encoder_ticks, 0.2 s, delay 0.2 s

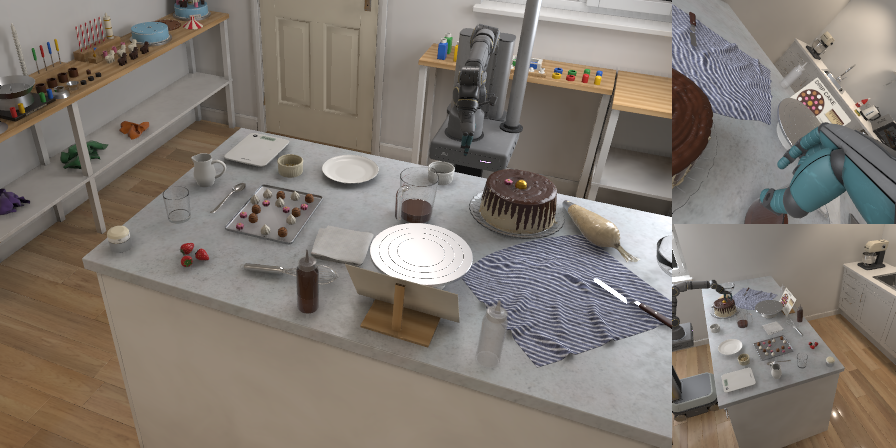R joints -35 16 -31 86 14 44 -10, 563 103 227, 0 0 -100, 98 19 0, 16, tips 13 19 104, 12 60 105, 6 37 62. Torso joints 577. Base. Camera 2344 408 1162, -76 -31 -57, -39 92 1
1649,2226,1699,3024,2210,2550,1934,16,13,19,104,12,60,105,6,37,62,577,0,0,2048

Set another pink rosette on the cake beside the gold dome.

1756,2296,1633,2915,2279,2613,1909,16,13,19,104,13,59,105,6,37,62,577,0,0,2048
